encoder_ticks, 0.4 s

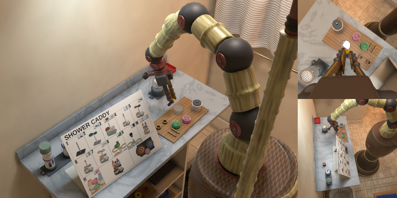R joints 32 33 42 71 -21 47 140, 476 -363 112, -29 -12 -95, -40 91 1, 13. Torso joints 412. Base. Camera -72 898 1370, 35 -65 -68, -88 -48 1
2414,2427,2523,2855,1814,2578,3638,13,412,0,0,2048

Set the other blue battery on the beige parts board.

2543,2397,2521,2900,2069,2425,3115,1,412,0,0,2048
